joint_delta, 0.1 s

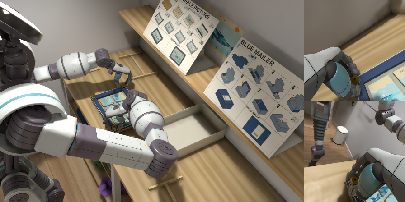R joints 73 26 -92 100 96 -63 -68, 449 99 55, 1 0 -100, -69 73 0, 31, tips 21 33 153, 34 84 154, 9 84 154. L joints 19 39 -9 103 31 -66 17, 648 394 56, -1 -1 -100, -100 -1 1, 32, tips 21 -32 153, 33 -84 155, 9 -84 154. Torso joints 548. Base. Camera -25 -972 1342, 40 61 -68, 86 -51 5

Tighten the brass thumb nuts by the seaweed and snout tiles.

R524432480428562352269499t500500500i500501500m500500500 L505404521522272371726501t500500500m500500500 B500500500
